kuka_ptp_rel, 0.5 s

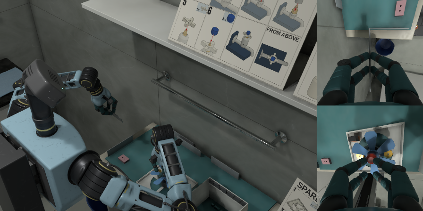R joints 42 49 -46 125 -113 98 -24, 403 -150 112, 9 17 -98, -8 -98 -18, 12, tips 18 -14 131, 19 14 131, -19 14 131, -19 -13 131. L joints 55 63 -49 129 67 -95 56, 447 234 180, 33 -1 -94, -94 1 -33, 0, tips 19 6 131, 19 -8 130, -19 -7 131, -19 6 131. Torso joints 684. Camera -334 -983 1264, 53 60 -60, 72 -69 -5

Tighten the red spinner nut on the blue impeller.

R: PTP_REL {A1 8.44, A2 -0.88, A3 -7.53, A4 -4.93, A5 2.62, A6 3.35, A7 -49.56}
R: GRIP(12.7)
L: SET_thumb({thumb_x 0.0, thumb_y 1.1, thumb_z 1.0})
